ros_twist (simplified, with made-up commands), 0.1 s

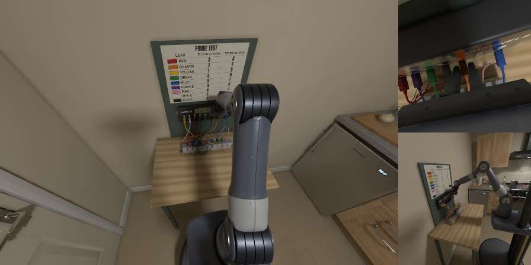R 677 -61 1067, 46 1 -89, 1 -100 0, 18. Base. Head -8 45. Camera 22 142 1609, 70 -10 -71, -14 -99 0

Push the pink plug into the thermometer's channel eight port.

twist: {linear: {x: -0.028, y: -0.003, z: 0.070}, angular: {x: 0.00, y: 0.03, z: -0.08}}
gripper: {position: 0.027}
cmd_vel: {linear: {x: 0.000, y: 0.000}, angular: {z: 0.00}}
head: {pan: 0.00, tilt: 0.00}
